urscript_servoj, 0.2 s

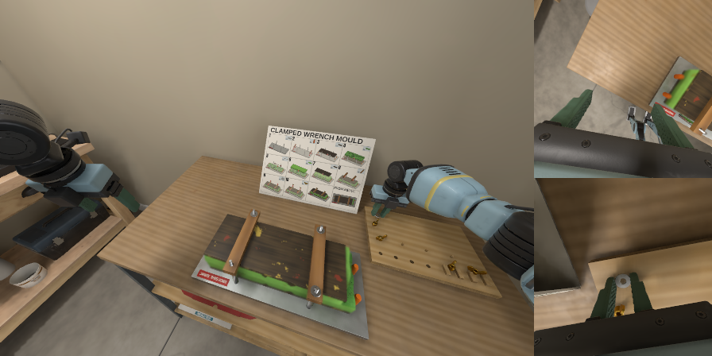R joints 89 40 -82 47 82 -77 22, 600 -436 28, 0 0 -100, -26 -96 0, 22. L joints 98 72 -63 121 86 -98 47, 426 359 269, 21 1 -98, 1 -100 -1, 90. Torso joints 473. Base. Head 0 40. Camera 153 1 582, 77 0 -64, 0 -100 0
servoj([1.5478, 0.6921, -1.4235, 0.8122, 1.4313, -1.3491, 0.3837]) # right
rq_move(203) # right
servoj([1.7031, 1.2563, -1.1069, 2.1126, 1.5087, -1.7155, 0.8272]) # left
rq_move(45) # left
set_torso([0.473])
set_base([0.000, 0.000, 0.0000])
set_head([0.0015, 0.6988])

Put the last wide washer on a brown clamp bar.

servoj([1.5650, 0.7135, -1.4205, 0.8562, 1.4226, -1.3769, 0.4072]) # right
rq_move(255) # right
servoj([1.7042, 1.2581, -1.1057, 2.1141, 1.5100, -1.7157, 0.8271]) # left
set_base([0.000, 0.000, -0.0003])
